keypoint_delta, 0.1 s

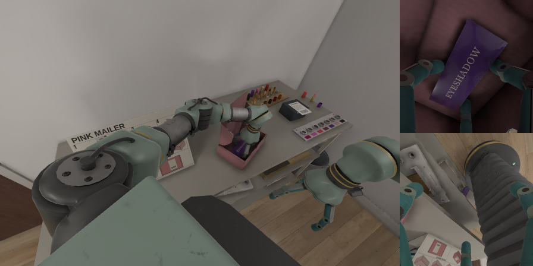R 298 495 166, -24 97 -3, -57 -17 -80, 135, tips 0 -75 146, 66 38 147, -66 37 147. L 230 648 492, -7 100 5, 94 5 33, 79, tips 0 46 146, 39 -22 147, -44 -26 146. Base. Head 42 47. Camera 669, 0 74 68, 100 0 0

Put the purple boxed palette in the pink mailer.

R500500501498500495503501503i500500500m500501500 L502446499504500503495500500t500505500i506497500m500501500 E499500
